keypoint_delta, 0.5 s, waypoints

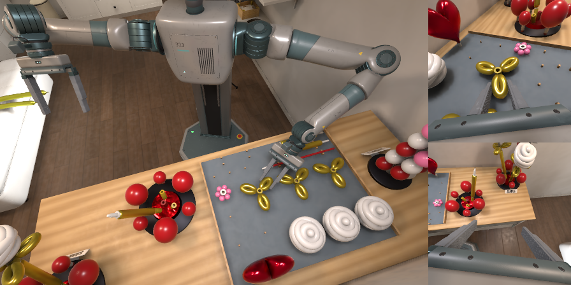R -531 486 446, 1 87 -50, -100 0 -2, 128. L 178 836 303, -49 72 -50, -71 0 70, 42. Base. Camera 882, -5 85 52, 100 6 0

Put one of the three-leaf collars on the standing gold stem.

R500500501500499499500500499 L459373494513503486514503499 B500500500
